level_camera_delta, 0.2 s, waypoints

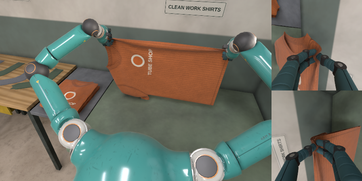R 451 367 804, 24 53 81, -15 85 -51, 0, tips 0 -9 145, 12 6 146, -12 5 146. L -145 367 976, 23 53 82, 14 -85 51, 0, tips 0 7 145, 12 -8 146, -12 -7 145. Base. Camera 787, 0 60 80, 100 0 0

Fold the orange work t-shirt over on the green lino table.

R490530460499500500500t500530480i500478487m500476486 L490530460499500500500t500469479i500525487m500523487
